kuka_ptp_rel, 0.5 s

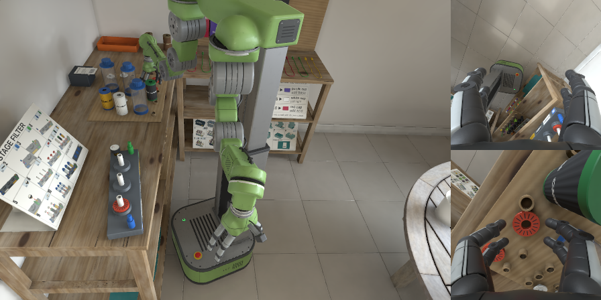R joints 83 20 17 63 43 -123 -64, 142 -684 51, 0 1 -100, 91 40 0, 64, tips 18 -40 146, 18 40 146, -18 40 146, -18 -40 146. L joints 73 -42 94 66 107 163 -134, 179 509 222, 0 0 -100, 98 20 0, 126, tips 18 74 147, 18 -74 147, -18 -74 147, -18 74 147. Torso joints 838. Base. Camera 431 861 965, -35 -65 -68, -91 41 8

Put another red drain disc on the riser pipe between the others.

R: PTP_REL {A1 -0.11, A2 -0.58, A3 0.34, A4 0.46, A5 0.20, A6 -0.34, A7 0.31}
R: GRIP(64.5)
